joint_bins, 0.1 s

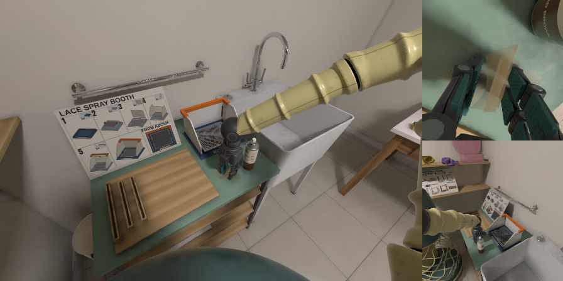R joints 124 24 46 124 -75 -51 121, 569 -38 19, 0 0 -100, -62 -79 0, 36. Torso joints 525. Base. Camera 132 6 600, 73 5 -68, 7 -100 0

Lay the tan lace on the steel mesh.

129 128 128 129 126 129 130 59 128 128 128 128
